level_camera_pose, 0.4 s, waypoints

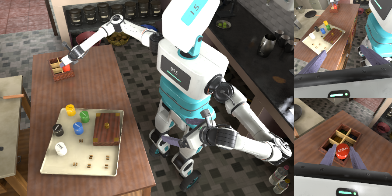R -516 1065 1275, -54 72 44, 63 0 78, 49. L 150 827 585, -49 65 58, 77 0 64, 128. Base. Camera 1164, 2 74 68, 100 -3 0
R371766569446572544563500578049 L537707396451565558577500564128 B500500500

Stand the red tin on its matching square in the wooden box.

R371773569446572544563500578043
